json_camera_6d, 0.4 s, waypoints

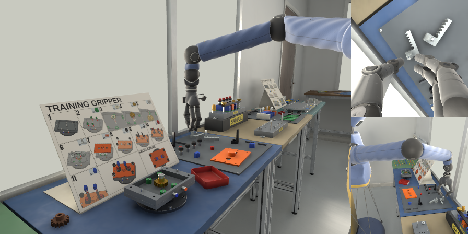R 81 47 1242, 0 98 19, 35 18 -92, 24, tips 0 -25 176, 15 22 178, -15 23 178. Base. Camera 342, -1 -98 -19
{"arm": {"position": [0.081, 0.047, 1.242], "rotation": [0.939, -0.068, 0.338, 0.345, 0.176, -0.922], "gripper": 0.024, "thumb": [0.000, -0.025, 0.176], "index": [0.015, 0.022, 0.178], "middle": [-0.015, 0.023, 0.178]}, "base": [0.000, 0.000, 0.000]}

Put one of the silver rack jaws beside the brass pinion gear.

{"arm": {"position": [0.082, 0.068, 1.246], "rotation": [0.937, -0.069, 0.342, 0.349, 0.173, -0.921], "gripper": 0.024, "thumb": [0.000, -0.024, 0.176], "index": [0.015, 0.022, 0.178], "middle": [-0.015, 0.022, 0.178]}, "base": [0.000, 0.000, 0.000]}
